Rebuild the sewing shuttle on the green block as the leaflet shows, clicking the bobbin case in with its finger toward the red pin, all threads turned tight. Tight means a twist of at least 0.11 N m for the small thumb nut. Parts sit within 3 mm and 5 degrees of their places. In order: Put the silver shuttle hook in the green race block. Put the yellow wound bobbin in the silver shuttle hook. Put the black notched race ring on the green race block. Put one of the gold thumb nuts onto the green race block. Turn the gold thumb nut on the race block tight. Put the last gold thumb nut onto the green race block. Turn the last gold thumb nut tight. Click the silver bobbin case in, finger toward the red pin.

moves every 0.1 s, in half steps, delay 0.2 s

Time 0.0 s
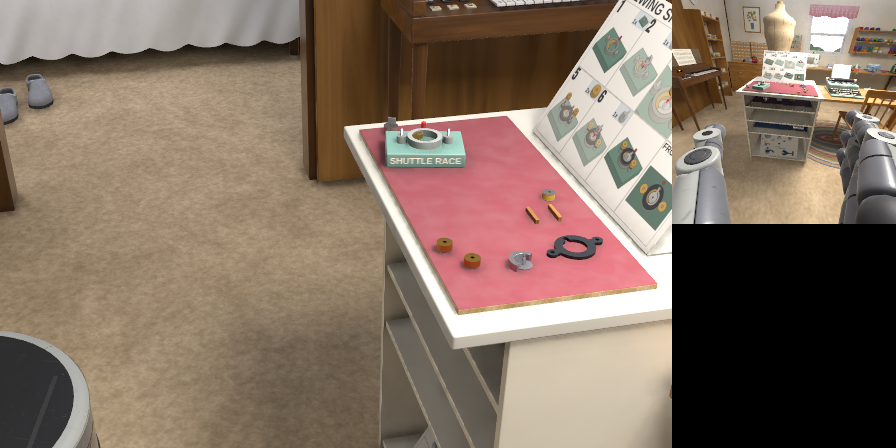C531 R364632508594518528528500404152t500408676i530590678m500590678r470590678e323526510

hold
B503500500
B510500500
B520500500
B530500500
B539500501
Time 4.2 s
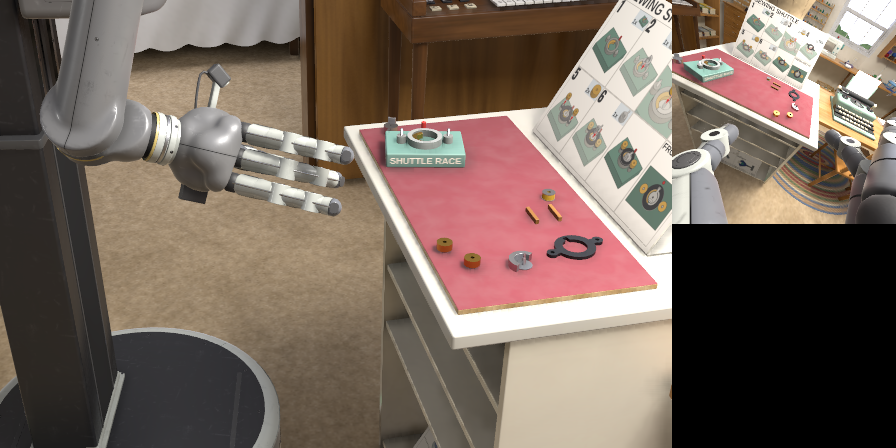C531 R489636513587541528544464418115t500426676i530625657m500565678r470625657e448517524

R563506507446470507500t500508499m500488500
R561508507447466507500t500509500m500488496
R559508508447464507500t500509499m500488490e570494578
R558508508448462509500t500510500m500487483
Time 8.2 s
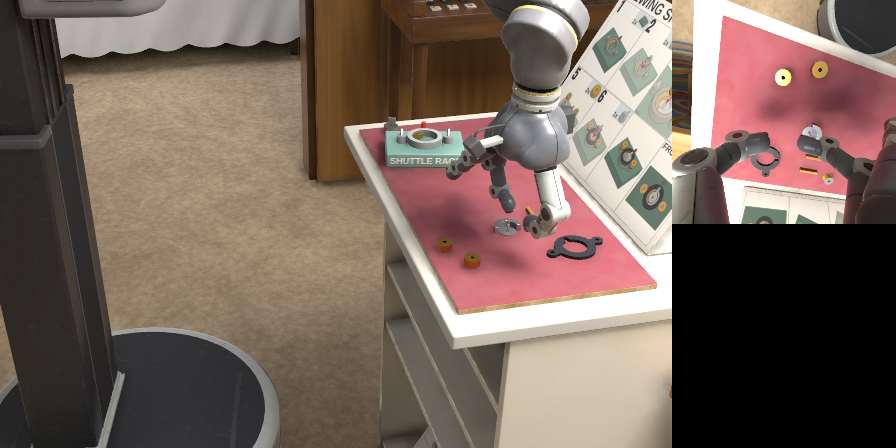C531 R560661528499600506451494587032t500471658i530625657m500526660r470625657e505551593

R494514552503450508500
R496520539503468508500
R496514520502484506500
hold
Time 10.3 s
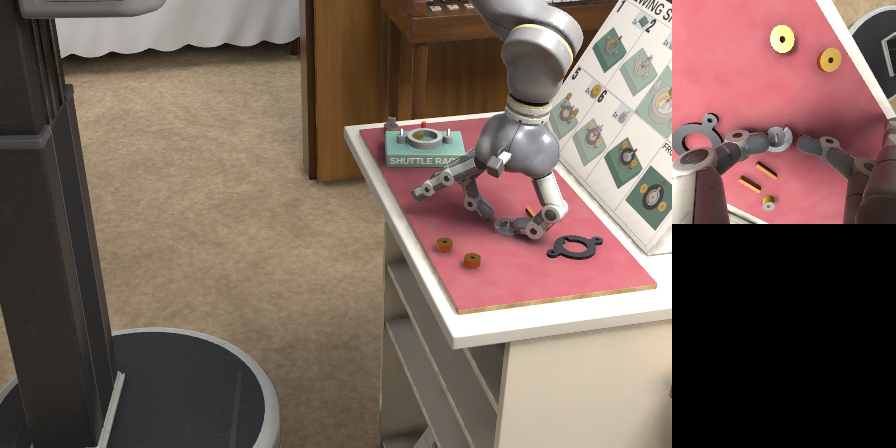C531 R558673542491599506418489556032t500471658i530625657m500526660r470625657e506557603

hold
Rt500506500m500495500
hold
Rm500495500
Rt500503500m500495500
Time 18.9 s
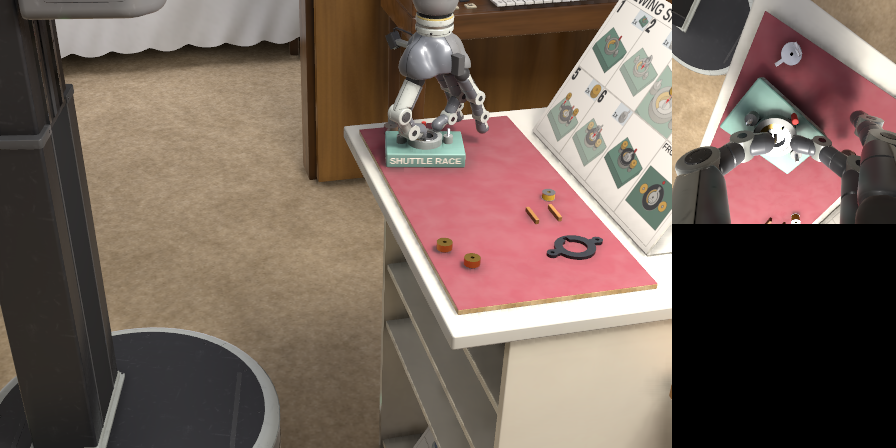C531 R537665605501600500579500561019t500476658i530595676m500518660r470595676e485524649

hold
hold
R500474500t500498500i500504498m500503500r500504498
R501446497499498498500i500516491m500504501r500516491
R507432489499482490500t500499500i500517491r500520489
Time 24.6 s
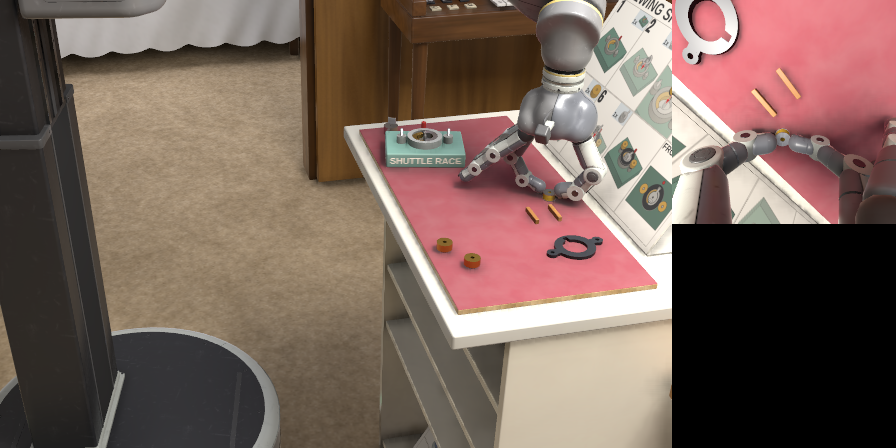C531 R579672566500600500413500549013t500480659i530625657m500516661r470625657e505560615

Rt500504498i500492506m500494497r500493506
Ri500492506r500493505
Rt500505498i500492506m500493497r500492506
Ri500492505r500492505
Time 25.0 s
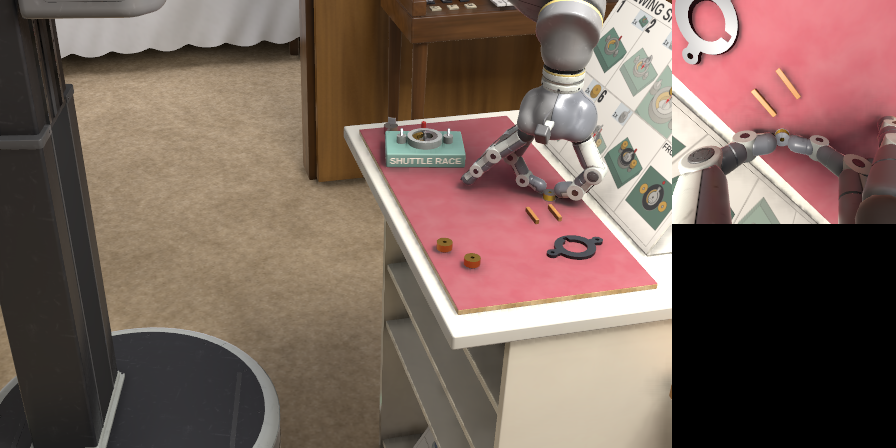C531 R579672566500600500413500549012t500479658i530619662m500515660r470619662e505560615

R500498500i500492505m500492496r500492505
R500494500i500492505r500492505
R500486500t500505497i500492505r500492505
R500474500i500492504r500492504
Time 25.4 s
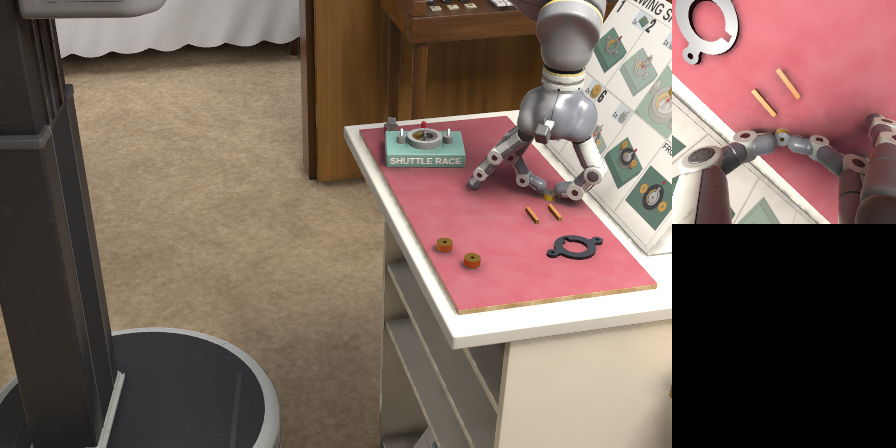C531 R579672566500600500413500549012t500479658i530609669m500515660r470609668e505560615

R500476500i500491504r500492504
R500488500r500493504
hold
hold
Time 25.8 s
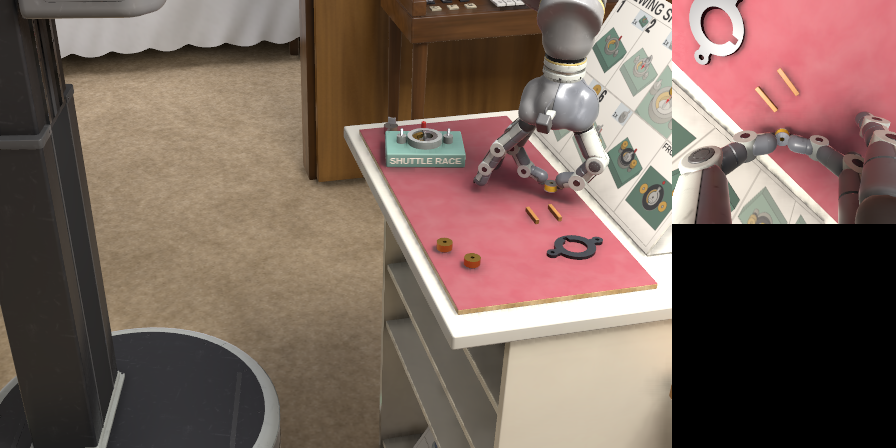C531 R579668566500600500413500549012t500479658i530599674m500515660r470599674e505557616

hold
R496474501499496498500
R492450507499492496500
R486442515496488487500e484446560
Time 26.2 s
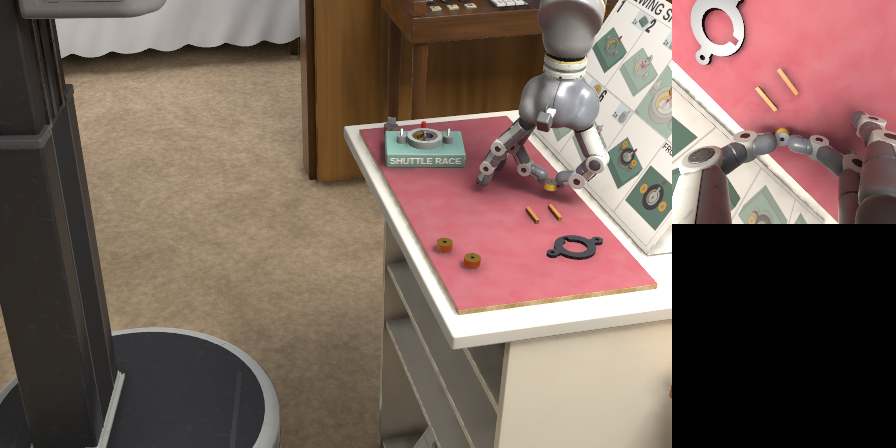C531 R579668566500600500413500549012t500479658i530595675m500515660r470595676e505557616

R477450518494484477500e474438580
R471456522493480471500
R468462523488476470500e460446585
R462470525486472469500e457472592
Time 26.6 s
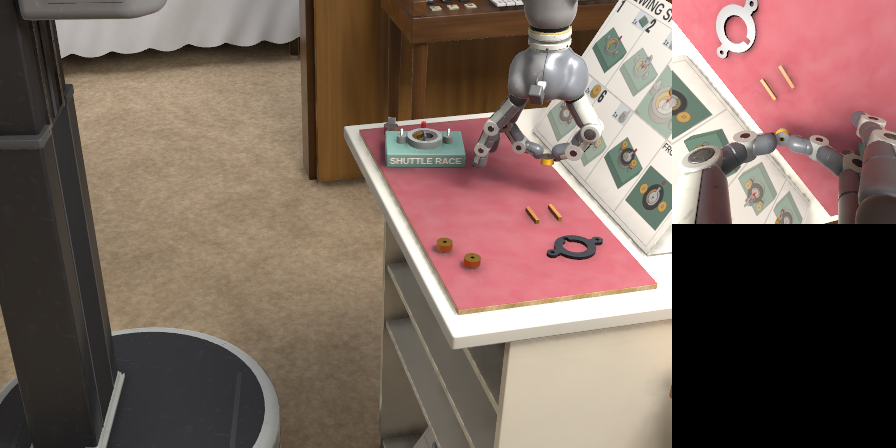C531 R577657569511599498409510541012t500479658i530595675m500515660r470595676e501545628

R458474531484468471500e454486591
R452474535483464474500e454486578
R439478545480456483500
R423484559475442495500
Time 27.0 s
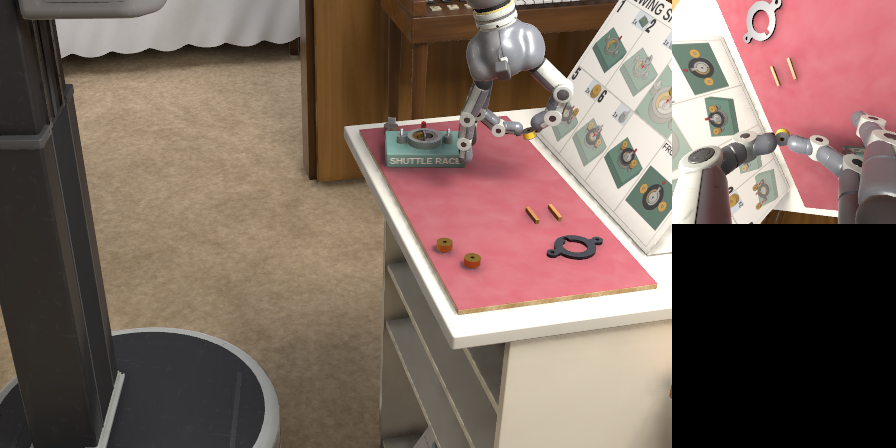C531 R569649575535594494408535519012t500479658i530595675m500515660r470595676e492537647

R419494567478436509500
R423504566482440521500
R436516555489450531500e470508537
R449522544494462540500
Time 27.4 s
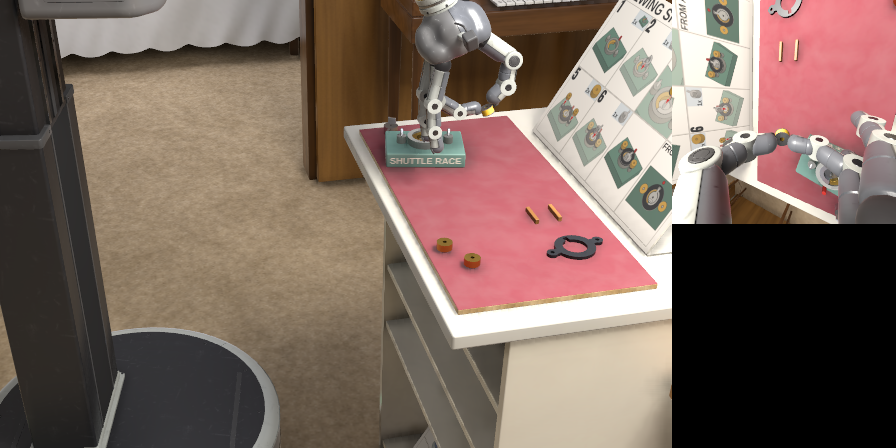C531 R553645587542591495412540475012t500479658i530595675m500515660r470595676e479534664

R461526536497470543500
R466530530499476542500
R468536525501484534500
R473544521501490521500
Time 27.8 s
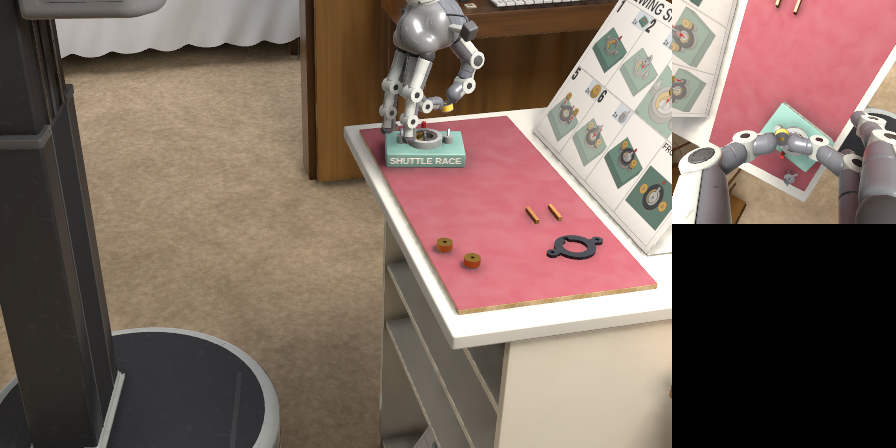C531 R540649598518598499417515445012t500479658i530595675m500515660r470595676e475536669

R482536514500494513500
hold
hold
R500500500
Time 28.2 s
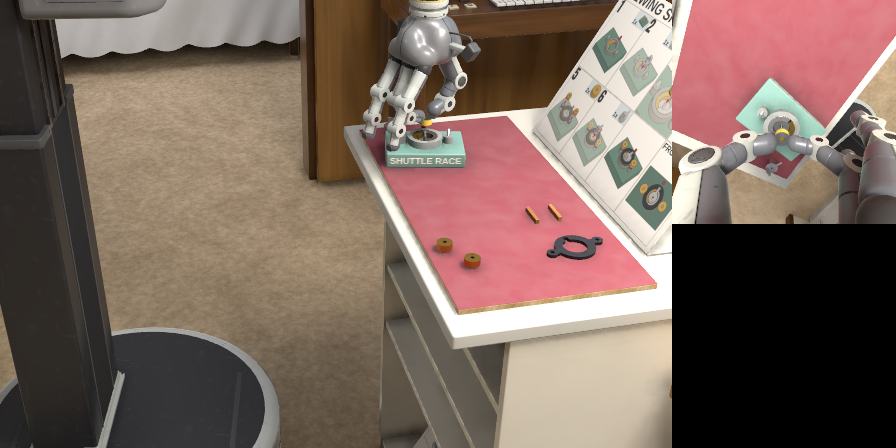C531 R534658602500600500422500438012t500479658i530595675m500515660r470595676e477541668

hold
hold
hold
hold
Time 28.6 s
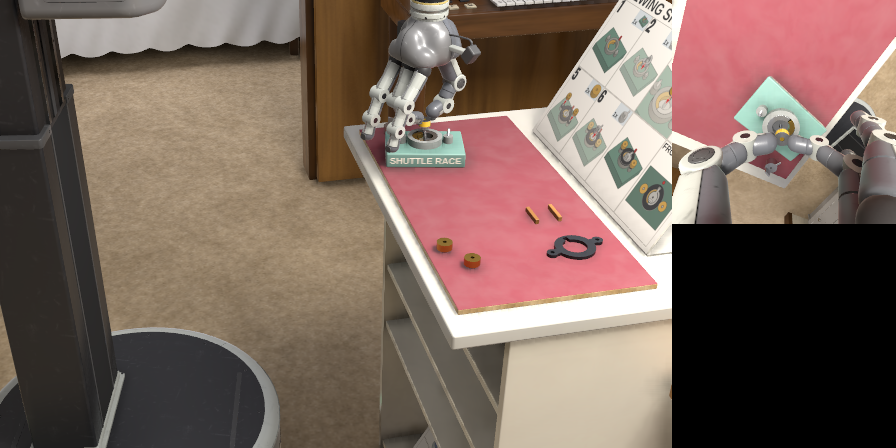C531 R534658603500600500422500438012t500479658i530595675m500515660r470595676e477541668

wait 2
R502510499
R502520499
R502522499
R502518499
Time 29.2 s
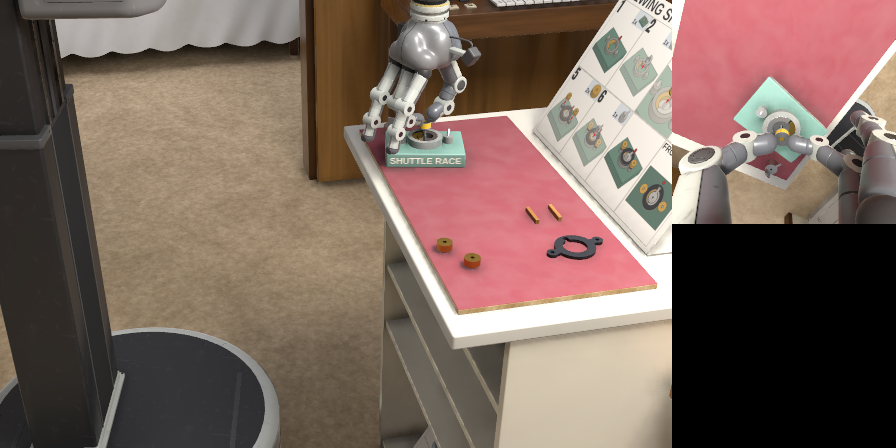C531 R534660602500600500422500438012t500479658i530595675m500515660r470595676e478542668

R500516500e503516501
R500514500e499514504
R500508500
hold
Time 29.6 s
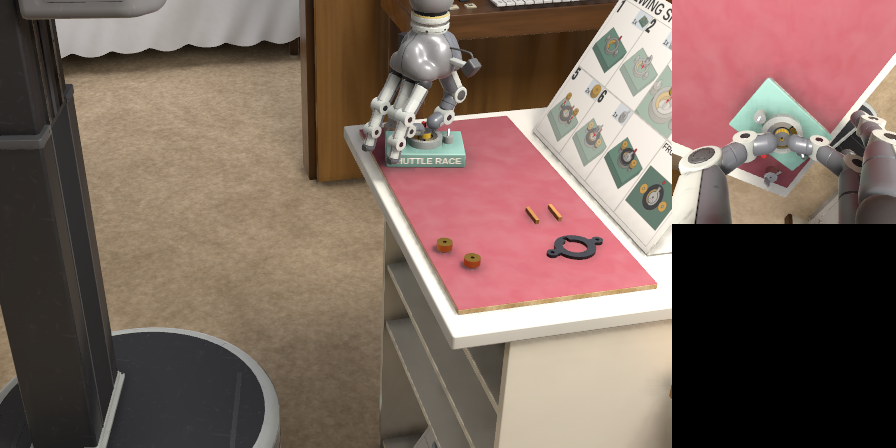C531 R534664603500600500422500438012t500479658i530595675m500515660r470595676e479545668

hold
Rt500504498m500494497
Rt500501499m500498499
Rt500499500m500501500
Rt500498500m500502500
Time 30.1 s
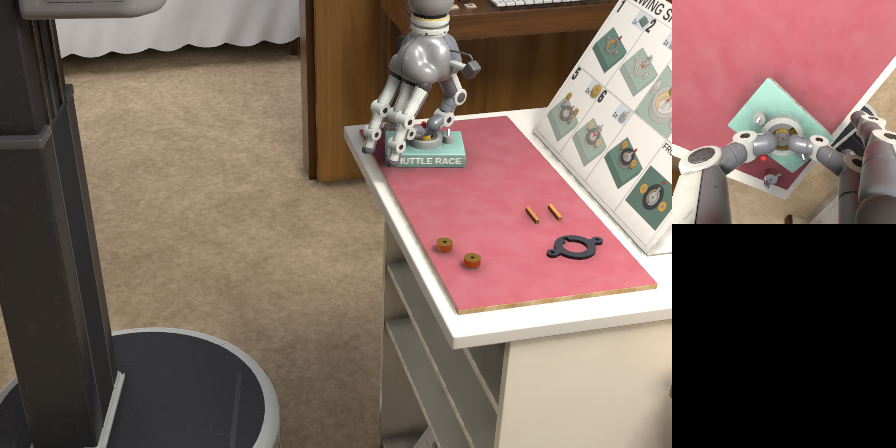C531 R534664603500600500422500438012t500479658i530595675m500515660r470595676e479546668

Rt500496500m500504500
Ri500512494m500506500r500512493
Rt500498500i500520489m500505500r500517491
Ri500517490r500523486
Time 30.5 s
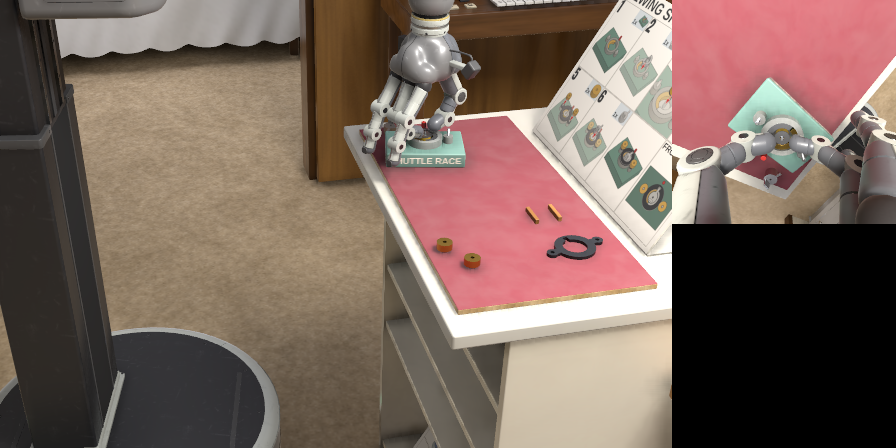C531 R534664603500600500422500438017t500477658i530596675m500517660r470595676e479546668

Ri500514490r500516489
Ri500511492r500509492
Ri500508494r500505496
Rt500501500i500505496r500505496
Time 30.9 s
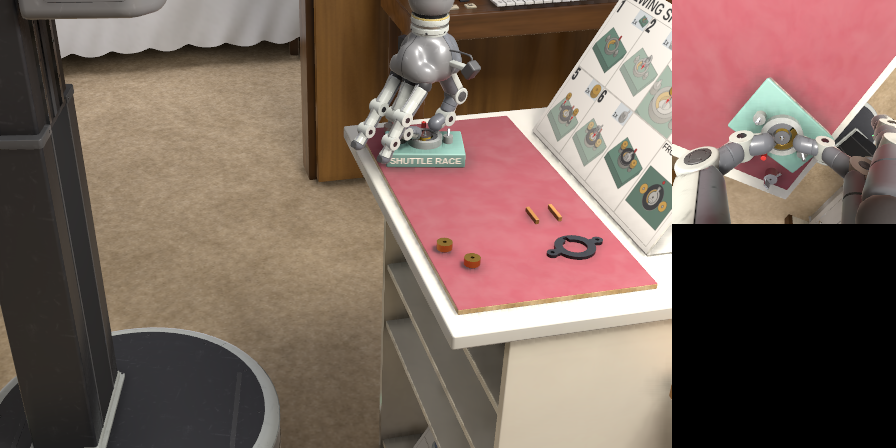C531 R534664603500600500422500438022t500476658i530617663m500521660r470619662e479546668

Rr500503497
Rr500504496
Ri500501499r500503497
Rt500496500m500504500
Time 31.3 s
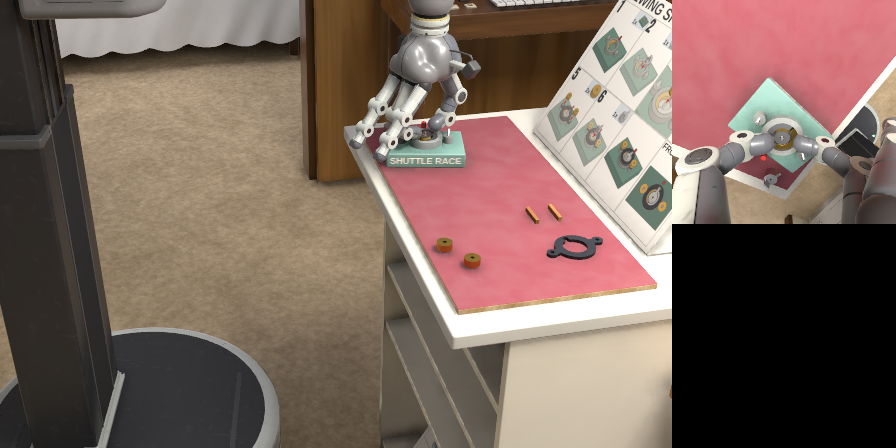C531 R534664603500600500422500438022t500476658i530624658m500521660r470621660e479546668

R500492500t500488500m500513500
R500486500t500485504m500516505r500501499
R500480500
R499476498
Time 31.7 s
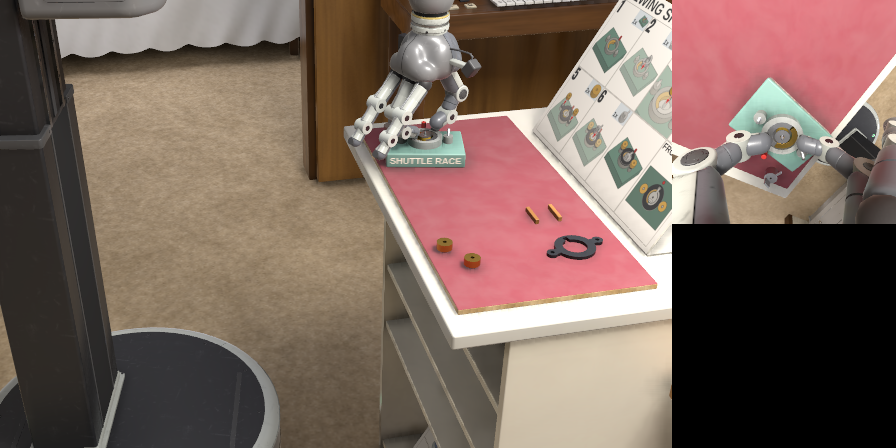C531 R534663603500600500422500438035t500470658i530624657m500529661r470624657e479545668

R500476500
R500480500
R500488500
hold
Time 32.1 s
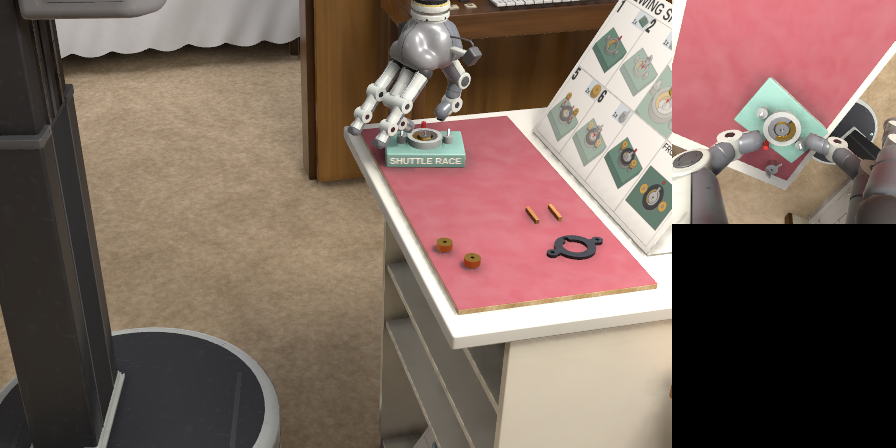C531 R534658602500600500422500438053t500461662i530624657m500538665r470625657e478542668

hold
R499502503t500502498m500496495
R497504505t500513496m500488495
R499508504t500512496
R501510502m500491499
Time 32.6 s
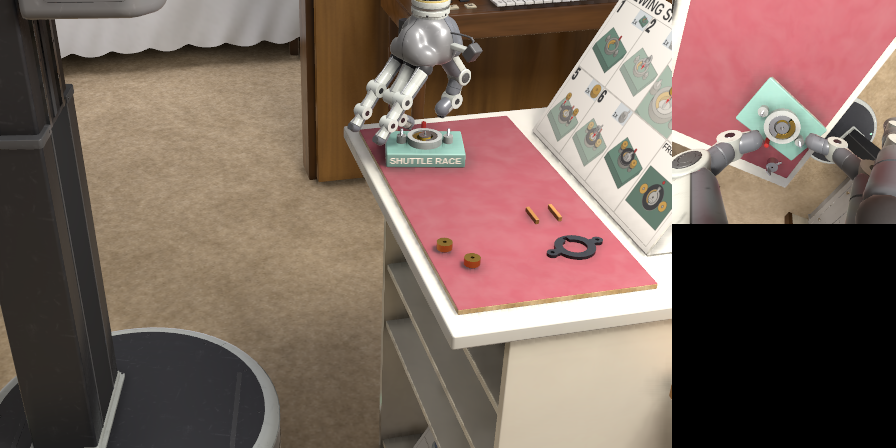C531 R534657603500600500422500438052t500461662i530624657m500537664r470625657e477541668

R500514500m500488499
R500514500t500504500m500495500
R500514500t500505501m500495500
R500514500t500503500m500497500
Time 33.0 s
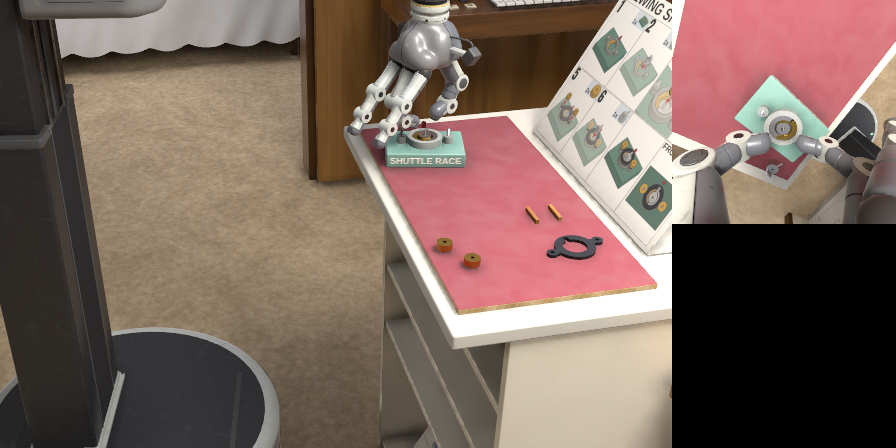C531 R534660603500600500422500438027t500473657i530624657m500523660r470625657e478542668

R499512498t500503500
R499510498t500504500
R500508500t500501500
R500506500t500502498i500499501m500495498r500498502
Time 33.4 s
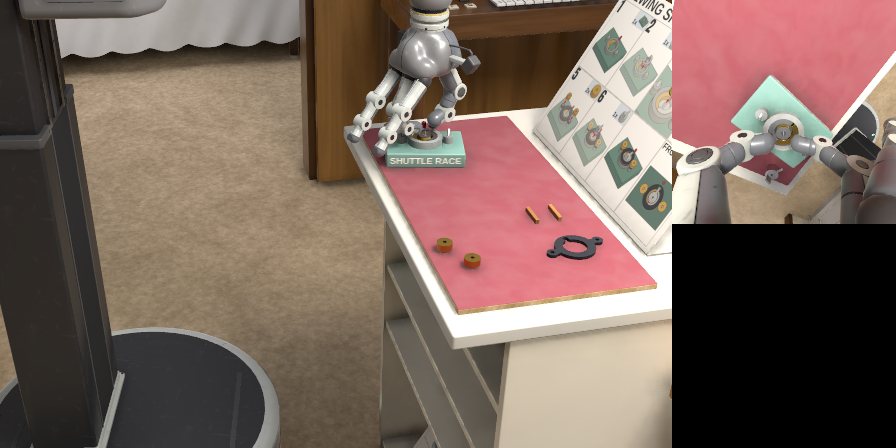C531 R534663603500600500422500438018t500477658i530624657m500518660r470625657e478544668

Rt500503499i500501500m500499500r500501500
R499502498t500502499i500499501m500497499r500499501
Rt500502501i500500499m500502501r500500499
Rr500501499
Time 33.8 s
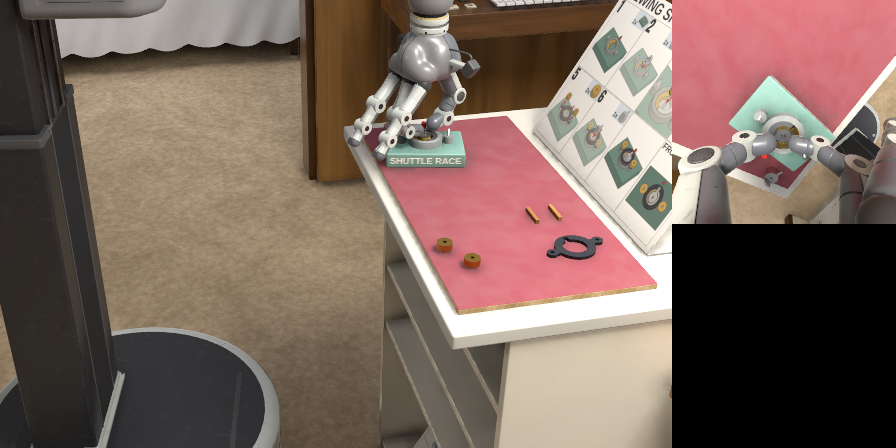C531 R534664603500600500422500438012t500479657i530625657m500515659r470625657e479545668

Ri500504496r500505496
Ri500503497
Rt500504500i500504496m500496500r500502498
Rt500505500m500495500
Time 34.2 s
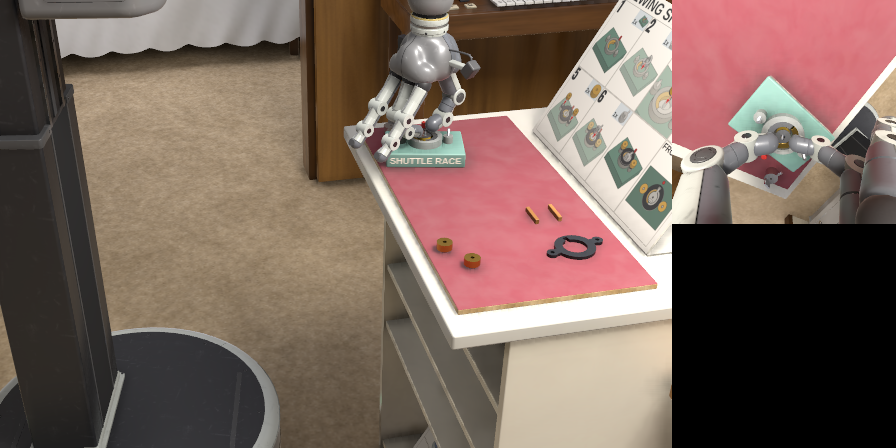C531 R534664603500600500422500438012t500481658i530620661m500516660r470623659e479545668

Rt500505500m500495500
Rt500504500m500495500
Rt500504500m500495500
Rt500504500m500495500
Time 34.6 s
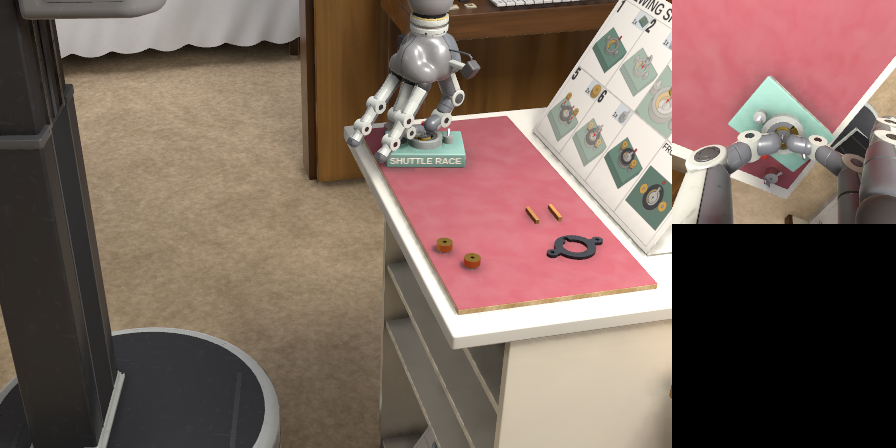C531 R534664603500600500422500438004t500485658i530619662m500512660r470625656e479545668

Rt500500499m500499499
Rt500502498i500504496m500496497r500498502
Ri500502498r500494505
Ri500501499m500496498
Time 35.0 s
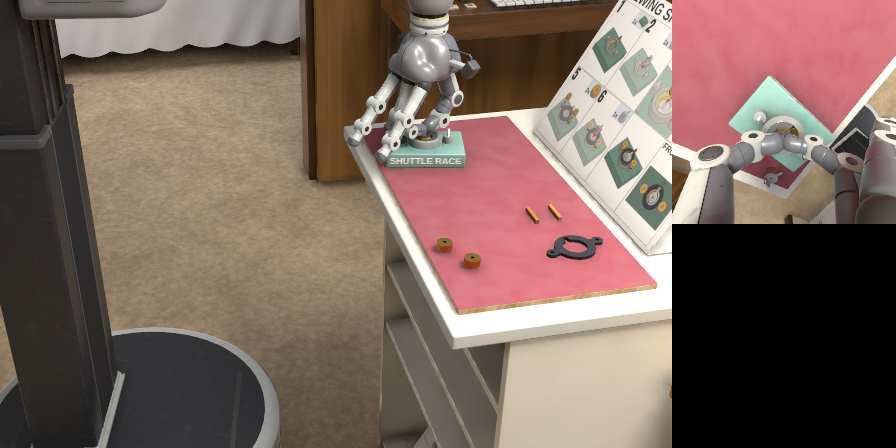C531 R534664603500600500422500438000t500488658i530619662m500508660r470625657e479545668

Rt500503498i500501500m500495498r500495504
R500500500502502499500i500500499r500493505
R500500500502506499500t500504498i500499501m500494497r500492506
R500500500500508500500i500494504m500493496r500492506
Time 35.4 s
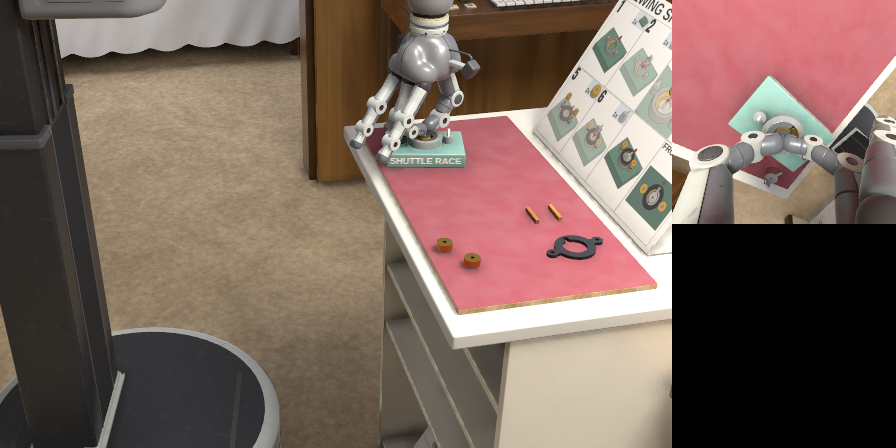C531 R534664603500600500421500438000t500488658i530617663m500508659r470619662e479545668

R500500500500510500500t500505497i500492506m500492496r500492505e499506503
R501500502500510500500t500506497i500497502
Rt500506496i500503498m500491495r500495503
Rt500507496i500504497m500490494r500495503
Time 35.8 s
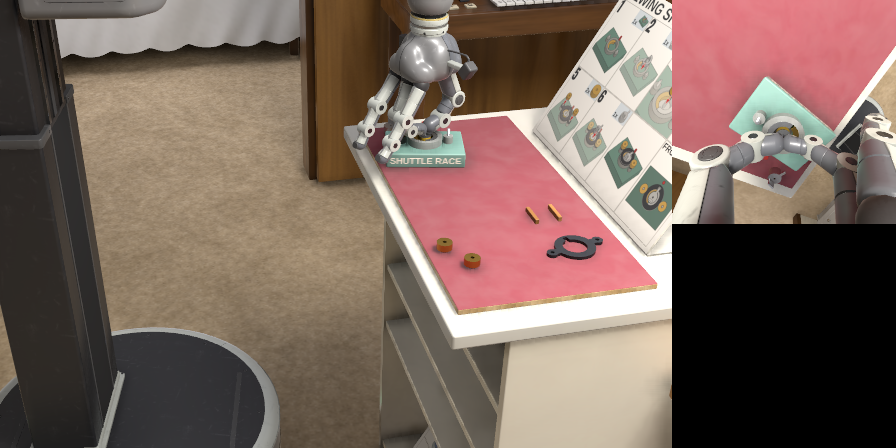C531 R534664603500600500417500444000t500488658i530608670m500508660r470608669e479545668

Rt500506496i500501499m500491495r500492504
Rt500504498i500498501m500494497r500493504
Ri500495503r500493503
Ri500494504
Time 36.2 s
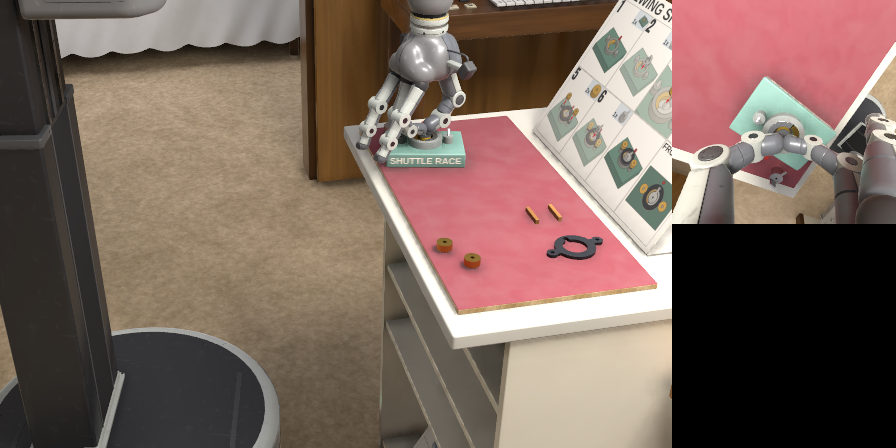C531 R534664603500600500417500445000t500488658i530610669m500508660r470601673e479545668

R499502498500502500500i500494503
R499502498500506500500
R500502500500508500500i500497501r500499501
R500502500500506500500t500505497i500495502m500492496
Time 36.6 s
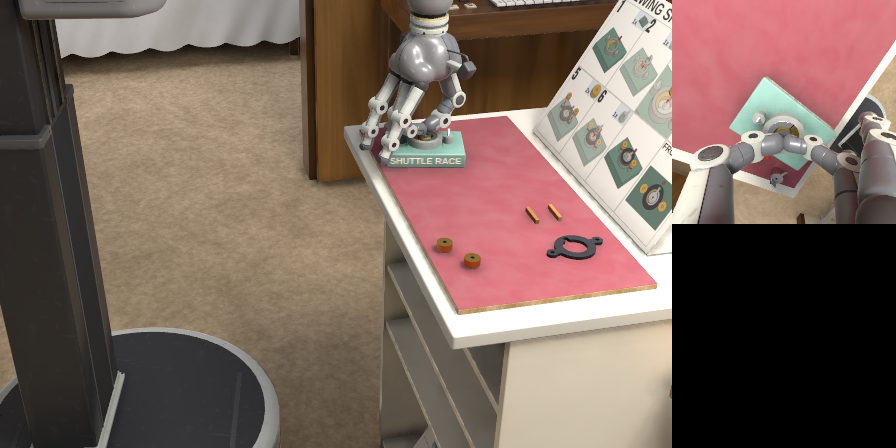C531 R534664603500600500416500446000t500488658i530603673m500508660r470595676e479545668

Rt500506496i500495503m500491495
Ri500495502m500490494
Rt500507496i500496502m500489494
Rt500506497i500499500m500491495
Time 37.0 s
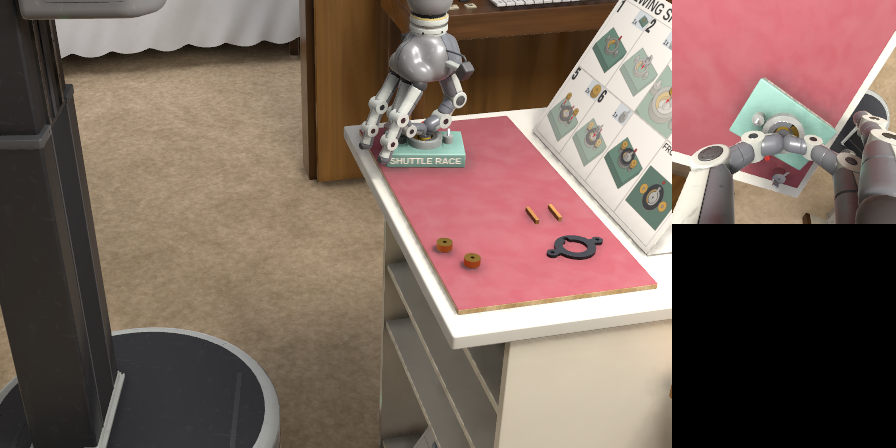C531 R534664603500600500414500449000t500488658i530598675m500508660r470595676e479545668

Rt500502499i500502499m500497499
Rt500499500m500501500
Rt500498500m500502500
Rt500496500m500504500
Rt500495500m500505500
Rt500488500i500513493m500513500r500515492
Rt500481501i500517490m500520500r500517491
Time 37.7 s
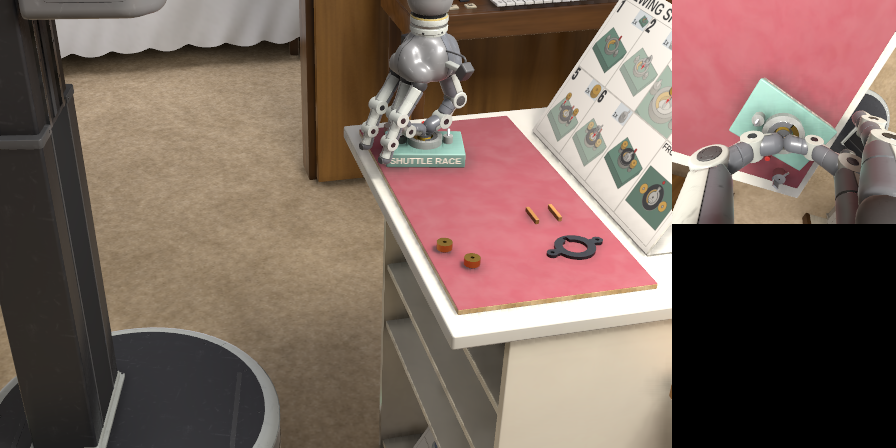C531 R534664603500600500414500449000t500487658i530597675m500509660r470595676e479545668

Rt500478505i500516490m500524506r500520487
Ri500515489r500515489
Rt500490503i500511491r500512490
Rt500493502i500508494m500507503r500508494
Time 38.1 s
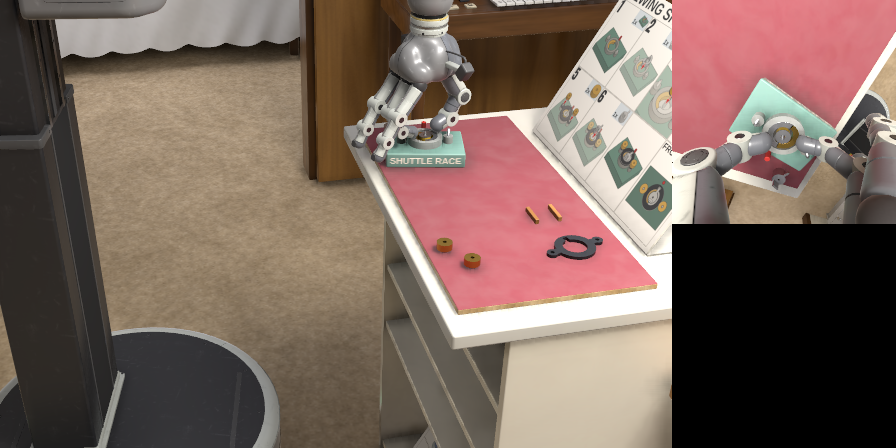C531 R534664603500600500414500449035t500470659i530612667m500529661r470611668e479545668

Rt500494502m500503501r500505496
Rt500494502m500501500
hold
R500500500t500500499m500499500r500503497
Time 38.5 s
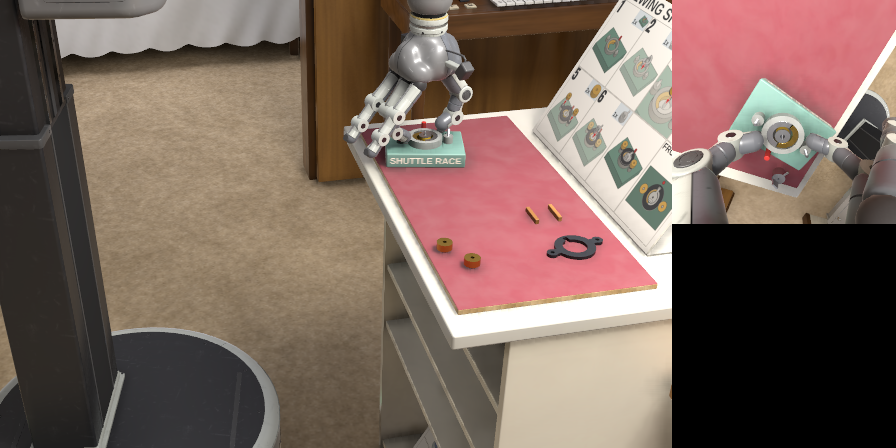C531 R534664603500600500414501449053t500462661i530624657m500539666r470625657e479545668

Rt500502500
R500496500
R500494500
R500490500
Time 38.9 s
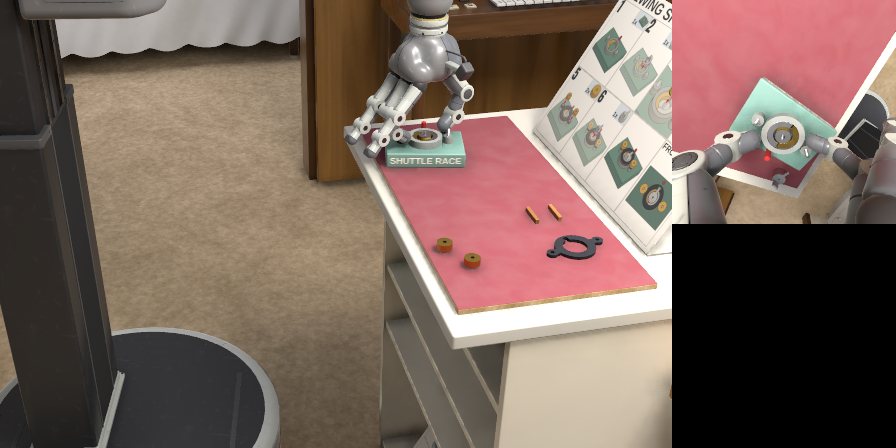C531 R534664603500600500414500449056t500459663i530624657m500538666r470622659e479545668

R500486500
R500480500
R500478500
R499480498
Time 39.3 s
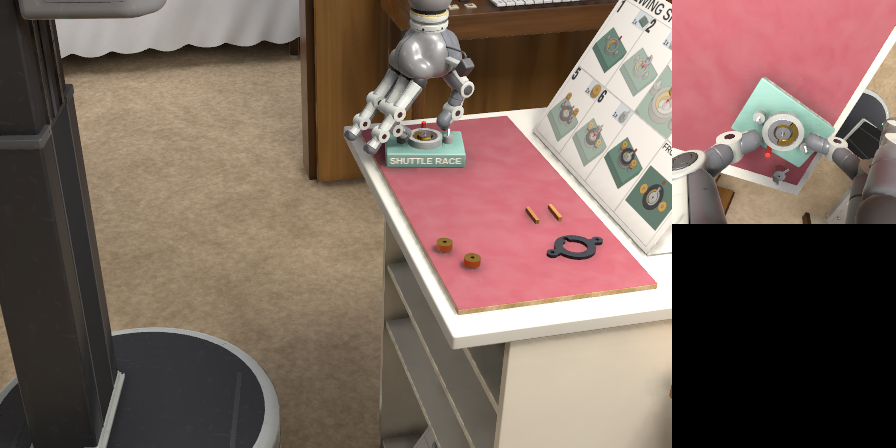C531 R534662603500600500414500449055t500459663i530624657m500538666r470622659e478543668

R500486500
R500492500
hold
hold
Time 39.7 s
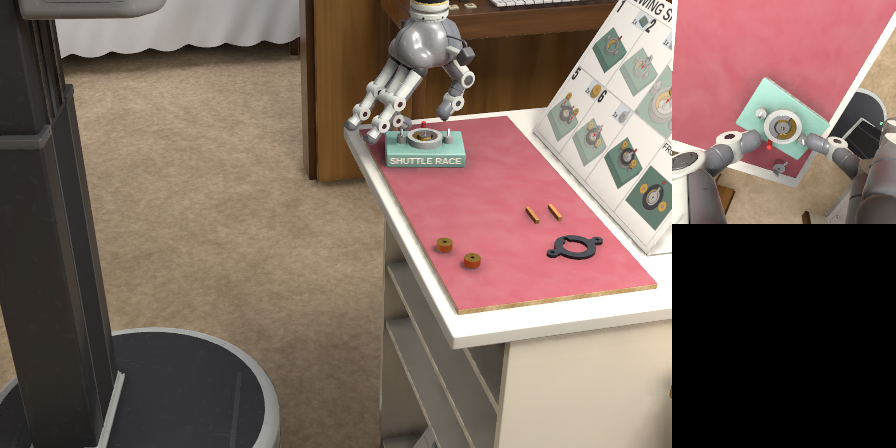C531 R534658603500600500414500449055t500459663i530624657m500538666r470622659e477540668

R500500500
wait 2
R508492485499496492500
R517486469499490484500
R524488456498486473500
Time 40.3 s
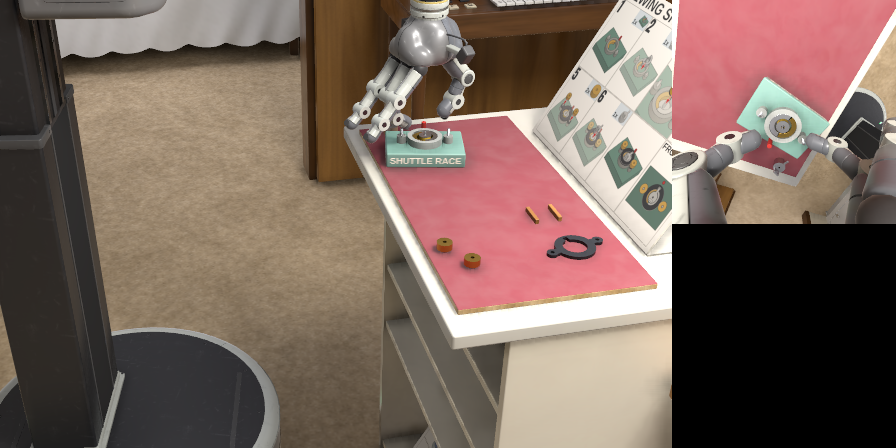C531 R534658603501600500414501448055t500459663i530624657m500538666r470622659e477540668

R529492448494484464500e503512501
R534494438489482461500
R539498428486480463500
R552500409482478470500
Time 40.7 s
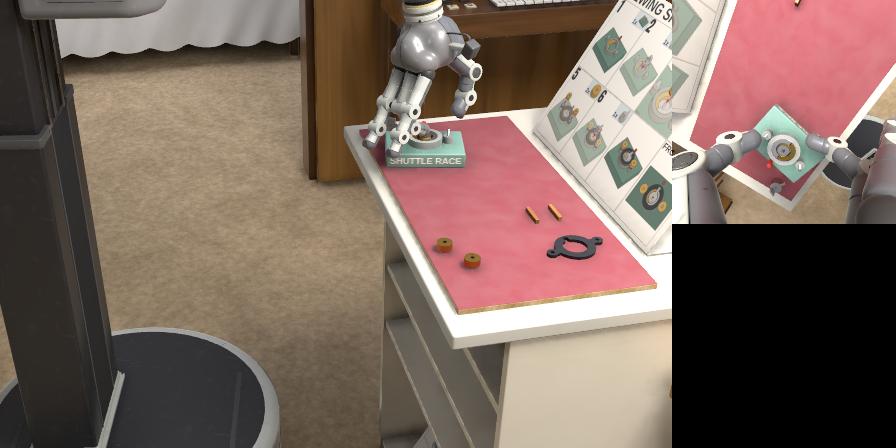C531 R541655593523597499423517438055t500460663i530624657m500538666r470623659e478540667

R563500397479474480500e544564460
R569504391478474490500
R569508389479474499500
R569510391482474510500
